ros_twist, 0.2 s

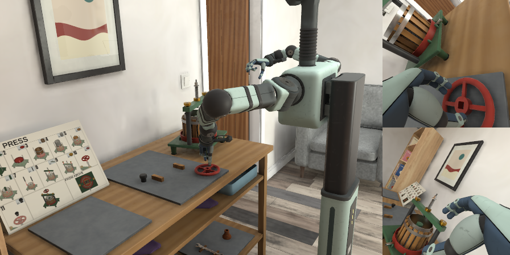R 426 -296 353, 6 67 -74, 59 58 56, 60, tips 13 3 105, 20 76 105, 5 76 105, -8 34 55. L 377 236 61, -1 1 -100, -70 71 1, 45, tips 13 -10 104, 20 -68 105, 5 -68 105, -8 -34 56. Base. Camera -401 1368 643, 58 -76 -30, -80 -59 -5

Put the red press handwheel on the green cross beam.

right_twist: {linear: {x: 0.000, y: 0.000, z: 0.000}, angular: {x: 0.00, y: 0.00, z: 0.00}}
right_gripper: {position: 0.061}
right_thumb: {thumb_x: 0.000, thumb_y: 0.000, thumb_z: 0.000}
right_index: {index_x: 0.000, index_y: 0.000, index_z: 0.000}
right_middle: {middle_x: 0.000, middle_y: 0.000, middle_z: 0.000}
right_ring: {ring_x: 0.000, ring_y: 0.000, ring_z: 0.000}
left_twist: {linear: {x: 0.009, y: -0.004, z: -0.003}, angular: {x: 0.00, y: 0.00, z: 0.00}}
left_gripper: {position: 0.045}
left_thumb: {thumb_x: 0.000, thumb_y: 0.000, thumb_z: 0.000}
left_index: {index_x: 0.000, index_y: 0.000, index_z: 0.000}
left_middle: {middle_x: 0.000, middle_y: 0.000, middle_z: 0.000}
left_ring: {ring_x: 0.000, ring_y: 0.000, ring_z: 0.000}
cmd_vel: {linear: {x: 0.000, y: 0.000}, angular: {z: 0.00}}
